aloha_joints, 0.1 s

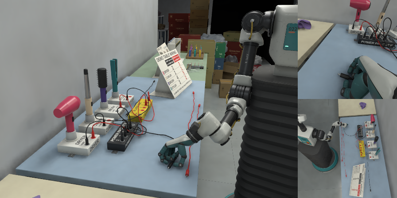R joints 15 -1 68 -42 -58 110, 541 -318 796, 48 5 -88, 10 -100 0, 11, tips 17 29 106, 18 66 107, 6 44 73, -10 40 66, -21 39 60. Torso joints 415. Base. Camera 1285 63 1379, -79 -51 -34, -54 84 0
[0.254, -0.009, 1.181, -0.739, -1.005, 1.919, 0.11, 0.017, 0.029, 0.106, 0.018, 0.066, 0.107, 0.006, 0.044, 0.073, -0.010, 0.040, 0.066, -0.021, 0.039, 0.060, 0.415, 0.000, 0.000, 0.000]

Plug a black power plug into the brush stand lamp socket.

[0.257, -0.007, 1.174, -0.738, -1.001, 1.921, 0.17, 0.016, 0.025, 0.106, 0.017, 0.069, 0.107, 0.006, 0.044, 0.075, -0.009, 0.040, 0.066, -0.021, 0.039, 0.060, 0.415, 0.000, 0.000, 0.000]
